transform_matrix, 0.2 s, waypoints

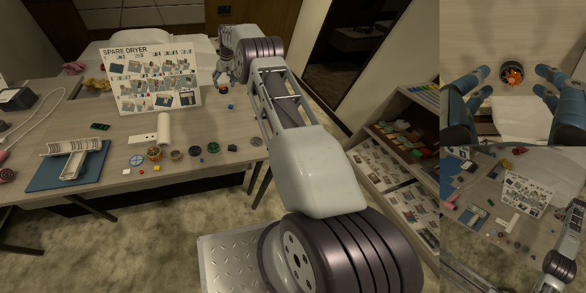R 1123 -19 68, 18 0 -98, -1 100 0, 67, tips 19 -42 147, 18 42 146, -18 42 146, -18 -42 147. Base. Camera 293 175 559, 61 -12 -78, -20 -98 0
matrix: -0.984 -0.005 0.176 1.123 -0.005 1.000 -0.001 -0.019 -0.176 -0.002 -0.984 0.068; gripper: 0.067; thumb: 0.019 -0.042 0.147; index: 0.018 0.042 0.146; middle: -0.018 0.042 0.146; ring: -0.018 -0.042 0.147
base: 0.000 0.000 0.000

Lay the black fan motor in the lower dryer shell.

matrix: -0.983 -0.004 0.184 1.129 -0.005 1.000 -0.003 -0.023 -0.184 -0.004 -0.983 0.062; gripper: 0.068; middle: -0.018 0.042 0.147; ring: -0.018 -0.043 0.147
